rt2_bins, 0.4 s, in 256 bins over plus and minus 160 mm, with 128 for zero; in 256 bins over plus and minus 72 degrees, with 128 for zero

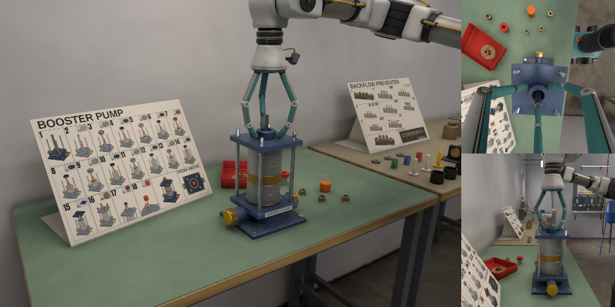R 488 208 230, 0 0 -100, -85 53 0, 52, tips 0 -32 199, 28 16 199, -28 16 199. Camera -149 811 458, 75 -58 -31, -61 -79 1

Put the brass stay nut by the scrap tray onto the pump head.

0 128 128 145 128 128 128 175 128 127 129 129 128 128 128 128 128
